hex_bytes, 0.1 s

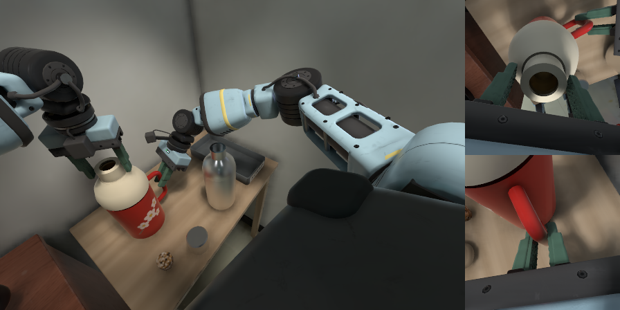R -230 463 359, -48 75 -44, -68 0 74, 14. L -280 310 274, 0 100 0, 96 0 27, 66. Base. Camera 567, 0 70 72, 100 0 0

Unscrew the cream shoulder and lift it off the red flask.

800800800800800800FFE7FE8018048007FD832A03800800800
